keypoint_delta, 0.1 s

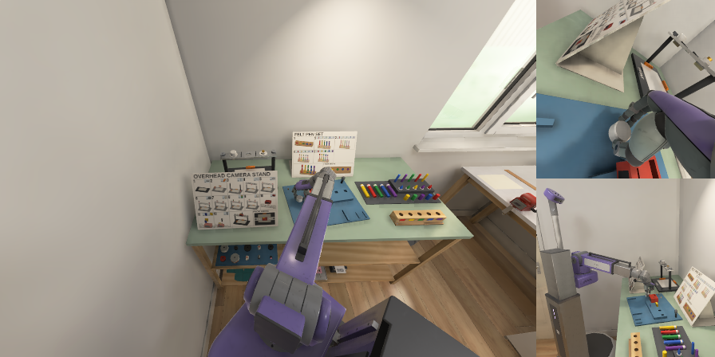R 180 796 680, 0 100 0, -93 0 38, 28, tips 15 24 122, 25 67 123, 6 67 123, -8 29 66, -17 31 57. Base. Head -49 44. Camera 1668, 0 69 72, 100 0 0

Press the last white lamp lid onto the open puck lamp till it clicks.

R468465508485500503514500496t502523492i498487497m499488496r500500498l501500501 B500500500
